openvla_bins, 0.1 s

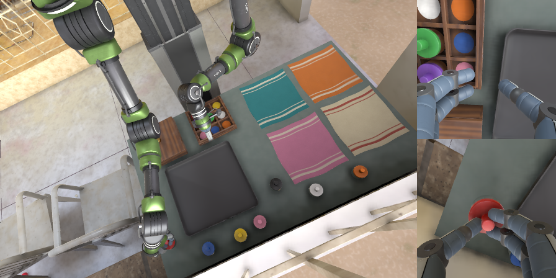R -164 409 950, 20 38 90, 56 -80 21, 4, tips 0 -13 145, 12 11 146, -12 6 146. L -1 -30 1079, 19 37 91, 35 84 -42, 30, tips 0 24 145, 12 -23 146, -12 -23 146. Base. Camera 1081, -20 -38 -90

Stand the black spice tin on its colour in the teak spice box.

132 117 128 128 128 128 0 128 128 128 128 127 128 128 128 128 139 138 122 126 124 118 61 128 128 128 128 128 128 128 128 128 128 128 128
